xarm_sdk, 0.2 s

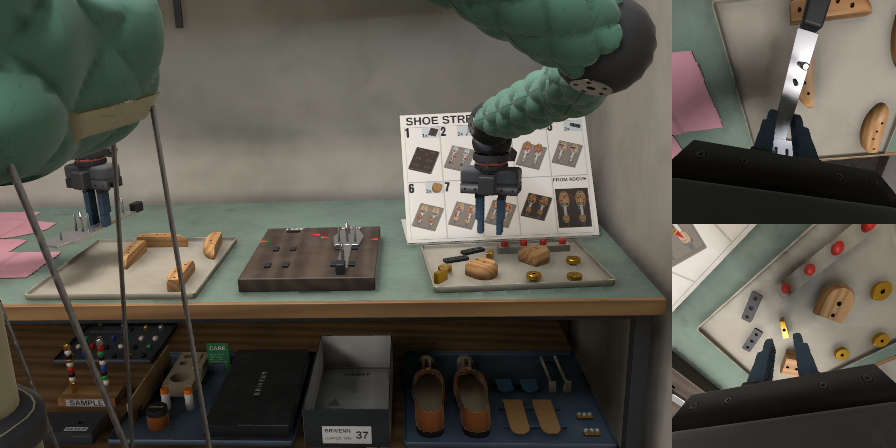R 849 -368 76, 0 0 -100, -1 -100 0, 26. L 619 407 107, 0 0 -100, -4 -100 0, 21. Base. Camera -508 -624 507, 88 38 -29, 38 -92 -5
right.set_servo_cartesian([849.4, -368.0, 76.4, -179.8, -0.2, -0.8])
right.set_gripper_position(202)
left.set_servo_cartesian([618.8, 407.1, 106.6, 179.8, -0.3, -2.2])
left.set_gripper_position(165)
base.move(0.0, 0.0, 0.0)

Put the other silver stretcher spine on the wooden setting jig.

right.set_servo_cartesian([850.5, -368.1, 75.2, -179.8, -0.1, -0.8])
left.set_servo_cartesian([629.8, 368.4, 114.8, 180.2, -0.1, -18.2])
left.set_gripper_position(2)
base.move(0.0, 0.2, 0.0)
